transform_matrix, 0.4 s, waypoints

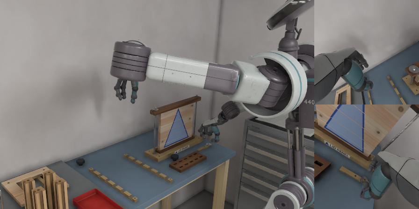R 541 -259 40, -1 0 -100, 100 -1 -1, 25, tips 24 27 134, 25 90 135, 9 54 93. L 702 248 382, 1 0 -100, -100 2 -1, 54, tips 21 -21 153, 30 -95 155, 5 -95 154. Base. Camera -468 1262 894, 65 -68 -33, -72 -70 3
right matrix: 0.012 1.000 -0.006 0.541 1.000 -0.012 0.002 -0.259 0.002 -0.006 -1.000 0.040; gripper: 0.025; thumb: 0.024 0.027 0.134; index: 0.025 0.090 0.135; middle: 0.009 0.054 0.093
left matrix: -0.015 -1.000 0.011 0.702 -1.000 0.015 -0.003 0.248 0.003 -0.011 -1.000 0.382; gripper: 0.054; thumb: 0.021 -0.021 0.153; index: 0.030 -0.095 0.155; middle: 0.005 -0.095 0.154
base: 0.000 0.000 0.000

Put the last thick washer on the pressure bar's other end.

right matrix: 0.014 1.000 0.000 0.542 1.000 -0.014 0.003 -0.265 0.003 -0.001 -1.000 0.030; thumb: 0.024 0.027 0.133
left middle: 0.005 -0.096 0.154
